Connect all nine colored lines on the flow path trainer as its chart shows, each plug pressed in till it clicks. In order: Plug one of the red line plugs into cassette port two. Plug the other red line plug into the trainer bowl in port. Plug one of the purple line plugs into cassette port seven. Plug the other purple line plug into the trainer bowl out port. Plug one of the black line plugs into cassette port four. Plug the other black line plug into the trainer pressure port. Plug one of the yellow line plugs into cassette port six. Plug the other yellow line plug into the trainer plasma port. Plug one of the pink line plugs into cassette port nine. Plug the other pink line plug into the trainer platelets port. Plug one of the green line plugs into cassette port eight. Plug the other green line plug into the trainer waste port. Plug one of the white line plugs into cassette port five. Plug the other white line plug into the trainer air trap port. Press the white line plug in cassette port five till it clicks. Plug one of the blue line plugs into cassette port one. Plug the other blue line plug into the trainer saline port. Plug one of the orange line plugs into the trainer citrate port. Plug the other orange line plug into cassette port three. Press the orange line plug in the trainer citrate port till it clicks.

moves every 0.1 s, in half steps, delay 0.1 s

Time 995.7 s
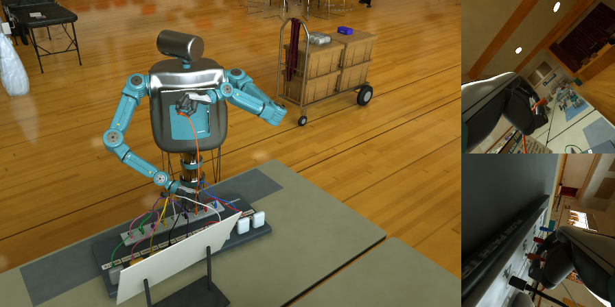C532 R465797597537556426589500545001t517534606i519556608m507545563e369733646 L450685616441566453551575542002t518466606i519444608m507455562e551708666

hold
hold
Rt503513493m500500499
hold
hold
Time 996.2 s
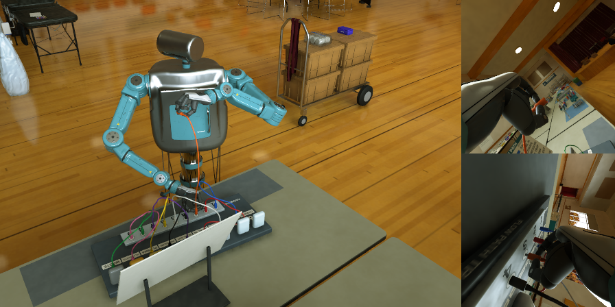C532 R465797597537557426589500545001t517534606i519556608m507545563e369733645 L450685616441566453551575542002t518466606i519444608m507455562e551708666

hold
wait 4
R492508501t502516492i503483488
R490510499t502519489i504480485
R490514499t503520488
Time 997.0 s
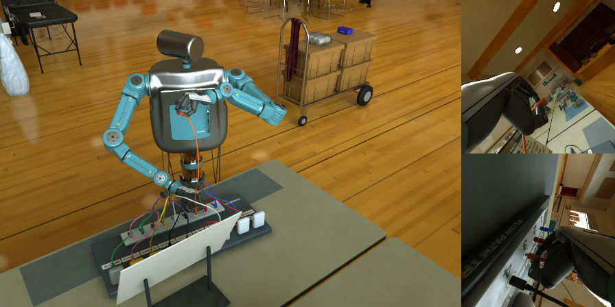C532 R465797597537557426589500545001t518534606i519556608m507545562e369733645 L450685616441566453551575542002t518466606i519444608m507455562e551708666

R488516499i505479484
R488518501
R488518499
hold
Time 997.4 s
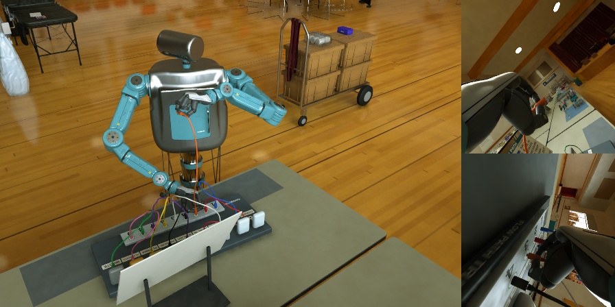C532 R464797597538556426589499545001t518534606i519556608m507545562e368733646 L450685616441566453551575542002t518466606i519444608m507455562e551708666

R486518497
R486520497
R488522497
R488522499
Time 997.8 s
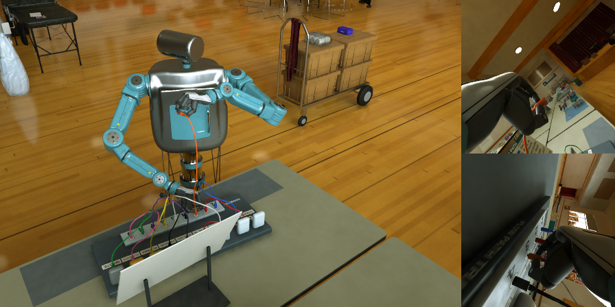C532 R464798597538556427589499545001t518534606i518556609m507545562e368733646 L450685616441566453551575542002t518466606i519444608m507455562e551708666

R488522499
Rt503520488i505479485
L500500498
R488516499
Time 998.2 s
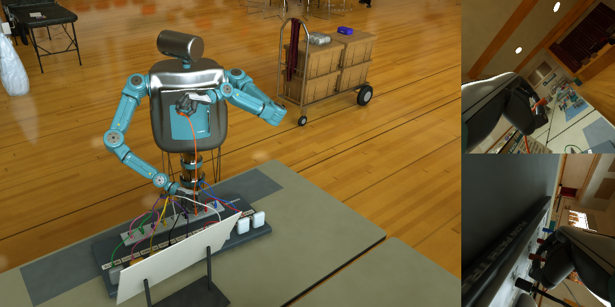C532 R464799597538557427589499545001t517535606i518556609m507545562e369734646 L450685616441566453551575542002t518466606i519444608m507455562e551708666

hold
hold
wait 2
R492506499
R496498500t503515491i504483489
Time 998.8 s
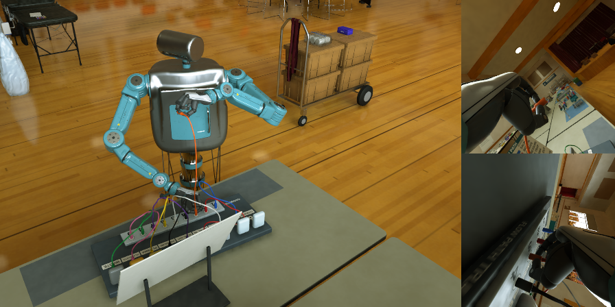C532 R464799597538556427589499545001t517535606i518556609m507545562e369734646 L450685616441566453551575542002t518466606i519444608m507455562e552708666

Rt501505498i501494497
R496498498t500499500i500501500
hold
Rt500498500i500501500
